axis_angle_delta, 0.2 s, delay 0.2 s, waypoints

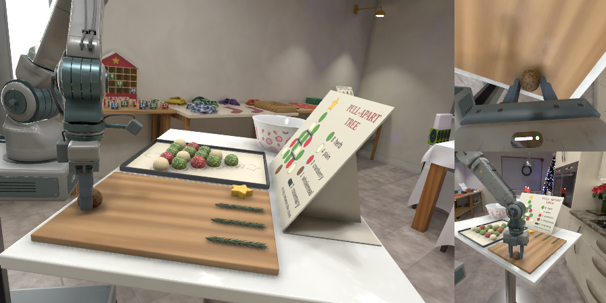R 275 -352 32, 0 0 -100, 18 -98 0, 41. Base. Camera 412 -912 303, 22 93 -28, 97 -20 10

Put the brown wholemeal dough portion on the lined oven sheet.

position: 0.1 0.3 1.8; rotation: -0.97 0.24 0.01 0.3; gripper: 4.0
base: 0.0 0.0 0.0
